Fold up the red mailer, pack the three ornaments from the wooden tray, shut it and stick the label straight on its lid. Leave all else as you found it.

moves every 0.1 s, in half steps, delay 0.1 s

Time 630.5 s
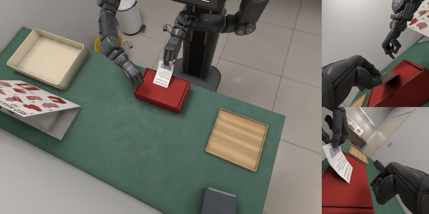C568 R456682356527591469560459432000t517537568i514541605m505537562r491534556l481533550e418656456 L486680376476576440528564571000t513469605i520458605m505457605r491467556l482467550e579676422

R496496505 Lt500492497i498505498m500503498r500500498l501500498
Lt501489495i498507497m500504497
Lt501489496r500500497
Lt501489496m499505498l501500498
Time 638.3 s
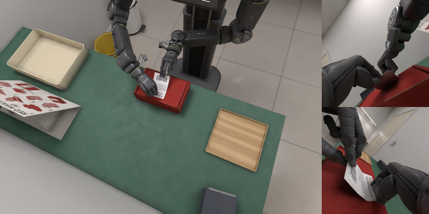C568 R472695345527591469561459432000t517537567i514540604m505537562r491534556l481533550e429666445 L481687365469553421511584553000t513468604i520460605m505458604r492464547l482465543e574678413

hold
L504500499500502500500
L504500499500506500500
L507500498500508500500
Ri500498499 L509498498500508500500
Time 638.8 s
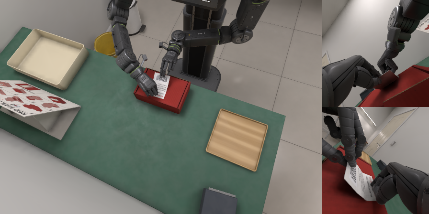C568 R472694345527591469561459432000t517537568i514541605m505537562r491534556l481533550e429666445 L481687365468553422512584553000t513468604i520460605m505458604r492464547l482465543e574678413

L509500496500508500500
L509500498500508500500
hold
L504500499
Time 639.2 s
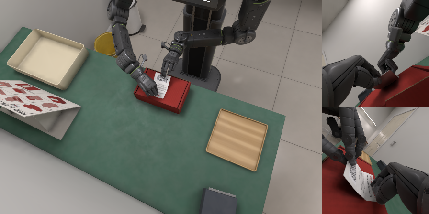C568 R472695345527591469561459432000t517537567i514540604m505537562r491534556l481533550e429666445 L482687364464553423514584552000t513468604i520460605m505458604r492464547l482465543e577678411

hold
Ri500499499
hold
hold
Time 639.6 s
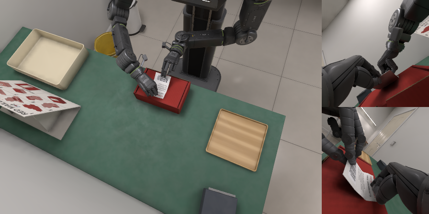C568 R472695345527591469561459432000t517537567i514540604m505537562r491534556l481533550e429666445 L482687364463553424515584552000t513468604i520460605m505459604r492464547l482465543e578678411

Lt501494498i499502499m500501499
R499508502 Lt499500500i500499500m500501500
Lt500501500m500499500
R499510502 Lt500501500i500498501m500498500
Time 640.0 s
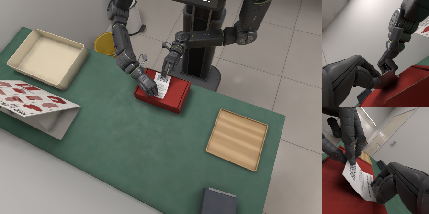C568 R472695345527591469561459432000t517537567i515540604m505537562r491534556l481533550e429666445 L482687364463553424515584552000t513469604i520460605m505458604r492464547l482465543e578678411

R499512504i500500499 Lt500502500i500497501m500497500
Ri500500499 Lt500502500i501495501m500496500
R498512501502498501500i500500499 Lt500509500i501486502m500490501r500500502l500500502
R499512502i500500499 Lt500514499i501483501m500487501r500501503l500501502
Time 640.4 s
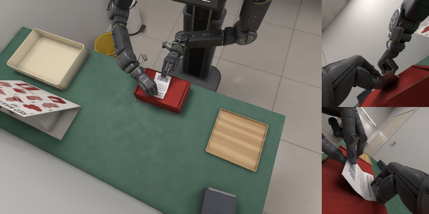C568 R472695345527591469561458432000t517537568i514541605m505537562r491534556l481533550e429666445 L482687364463553424515584552002t513471605i520459605m505456604r492464547l482465543e578678411

Ri500501500 Lt500514499i501484501r500502506l501502505
Ri500501500 Lt500510499i500491498l500501503
L503500505t500506499i500496498r500500503
Ri500501500 L506500510m500499500r500500502l500500501
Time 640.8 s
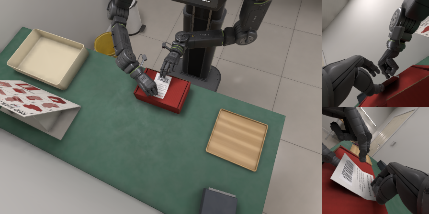C568 R472695345528591469561458433000t517537568i514541605m505537562r491534556l481533550e428665445 L482687364463553424515584552030t512486604i520443606m505443605r492466552l482467547e578678411

Ri500501500 L506502514t501501500r500500502l500500501
Ri500502500 L507502519t501499500
L509502521t500498500l501500502
L506504514t500494500r500500501
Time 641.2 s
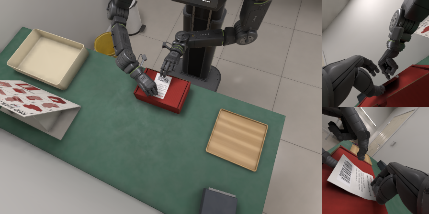C568 R472695345528591469561458433000t517537568i514542605m505537562r491534556l481533550e428665445 L483687365463553424515584552033t513487604i520442605m505442605r492466555l482467548e578678411

Lt500493501
L503502503l500500501
Ri499502500
Ri499502500 L502500501
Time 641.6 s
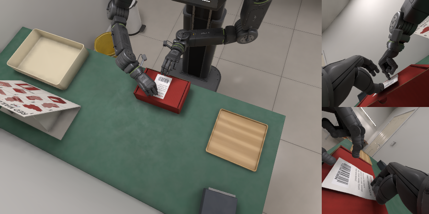C568 R472695345528591469561458433000t517537568i514542605m505537562r491534556l481533550e428665445 L484687367463553424515584552026t513481604i520442605m505442605r492466556l482467550e579678412

hold
hold
hold
hold
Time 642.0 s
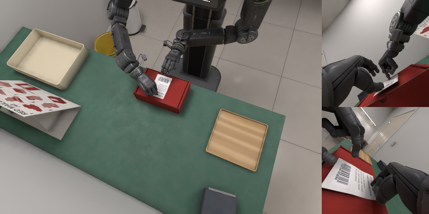C568 R472695345528591469561458433000t517537568i514542605m505537562r491534556l481533550e428665445 L484687368463553424515584552025t513480605i520442605m505442605r492466556l482467550e579678412

L499500498
Ri499502500
Ri499503500
hold
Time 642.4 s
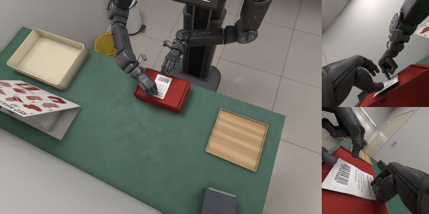C568 R472695345528591469561458433000t517537568i514542605m505537562r491534556l481533550e428665445 L483688367463553424515584552025t513480605i520442605m505442605r492466556l482467550e579678412

hold
L507488506505496489500
L510476515514494481500
L513466520521494477500
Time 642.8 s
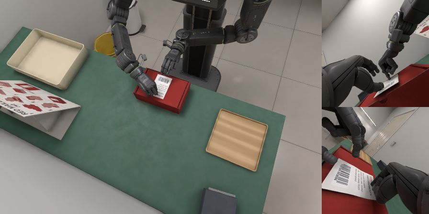C568 R472695345528591469561458433000t517537568i514542605m505537562r491534556l481533550e428665445 L484687368465555424516583553025t513480605i520442605m505442605r492466556l482467550e579678413

L511466520529496477500
L512466518533498480500
L508470515535498485500
L507478510525500491500
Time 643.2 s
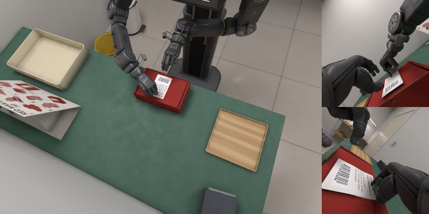C568 R472695346528591469561458433000t517537568i514543605m505537562r491534556l481533550e428665445 L486682372475570433525572565025t513480605i520442605m505442605r492466556l482467550e579676421

hold
hold
hold
hold
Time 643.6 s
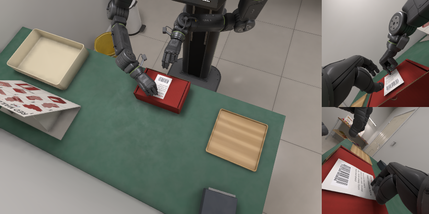C568 R472695346528591469561458433000t517537568i514543605m505537562r491534556l481533550e428665445 L486680373477576439527565571025t513480605i520442605m505442605r492466556l482467550e577675426

hold
L500500500t503498500i500497501m500499501
Lt522488498i501483501m500488503r500501504l500500501
Lt539471488i502460493m500467502r498494527l499500514
Lt539456474i502451483m499442489r495460545l493482534
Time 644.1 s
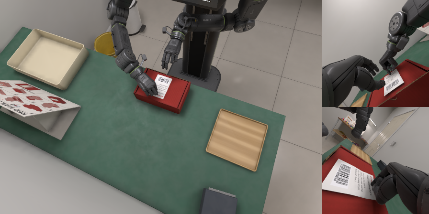C568 R472695346528591469561458433000t517537568i514543605m505537562r491534556l481533550e428665445 L486680373477576439527565571028t526474605i521432606m505435607r492467558l482467551e577675426

Lt519449464i501460480m499445480r491423529l486446531
Lt497458467i500479486m499464480r492421501l484434510
Lt489475481i499492493r499448481l489449489
Li500494494m499494494r502480485l497480488
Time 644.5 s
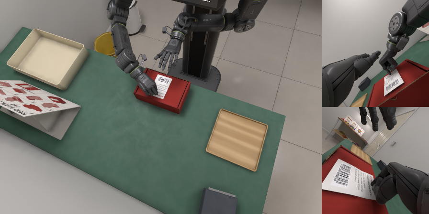C568 R472695346528591469561458433000t517537568i514543605m505537562r491534556l481533550e428665445 L486680373477576439527565571027t555419567i522385587m504375590r483390592l467411584e577675426

Lt494497499i500495495r502493493l500494494
Ri499503500 L499508496509500496500t497498500l500496496
L496522493524500490500
L494536490535502485500
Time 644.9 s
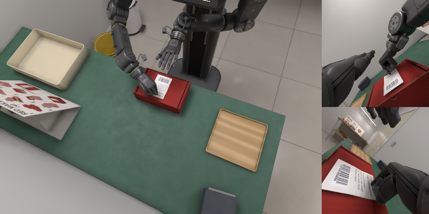C568 R472695346528591469561458433000t517537568i514543605m505537562r491534556l481533550e428665445 L486681373478578441527563573025t547413563i522380582m503371586r485379582l466398573e577675426

L492546492542504483500
L490548491546504484500e463502500
L491550489547504482500e462508479
L490548491546504484500e463514461
